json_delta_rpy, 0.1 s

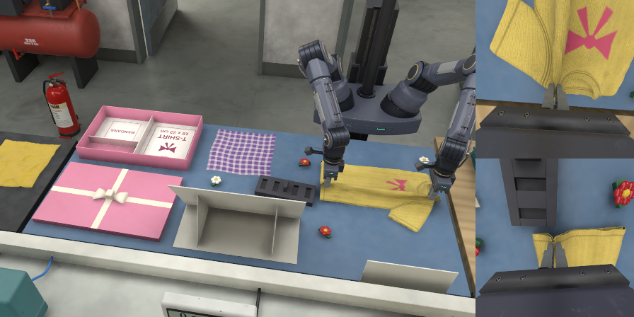R 565 -172 49, 0 0 -100, -100 0 0, 4. L 567 205 49, 1 0 -100, -100 0 -1, 4. Base. Camera 1704 -332 1213, -72 -11 -69, -16 99 0

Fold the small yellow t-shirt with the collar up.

{"right": {"position": {"x": -4.8, "y": 0.1, "z": 7.2}, "rotation": {"roll": 0.0, "pitch": 0.2, "yaw": -0.2}, "grip": 0.05}, "left": {"position": {"x": -4.3, "y": 0.0, "z": 7.4}, "grip": 0.05}}
